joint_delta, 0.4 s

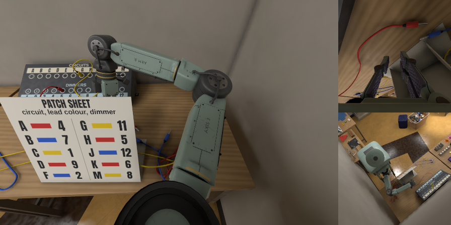R joints 29 99 -75 102 -61 96 129, 614 232 920, -25 18 -95, -77 -64 8, 28. Torso joints 584. Base. Head -2 47. Camera 236 -3 1313, 68 -2 -73, -4 -100 0

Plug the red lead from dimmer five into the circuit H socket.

R480518488464530549237500 B500500500
